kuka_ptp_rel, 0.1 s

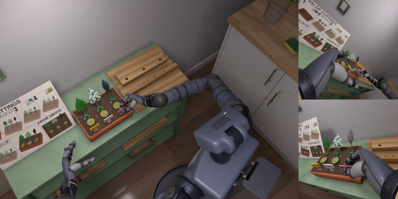R joints 53 37 -67 113 19 -54 117, 580 -14 93, 27 75 -60, 94 -33 0, 0, tips 16 38 124, 24 51 125, 6 52 125, -10 42 56, -22 42 51. L joints 27 26 29 102 87 -93 44, 516 303 254, 1 -98 -19, -100 -2 6, 96, tips 15 12 123, 21 -106 124, 4 -106 125, -13 -107 122, -28 -104 102. Torso joints 617. Base. Camera 56 451 1480, 29 -38 -88, -78 -63 2

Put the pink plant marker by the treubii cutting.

R: GRIP(0.6)
R: SET_thumb({thumb_x -0.5, thumb_y -4.6, thumb_z 1.5})
R: SET_index({index_x 0.5, index_y 3.0, index_z 1.0})
R: SET_middle({middle_x 0.0, middle_y 2.0, middle_z 1.0})
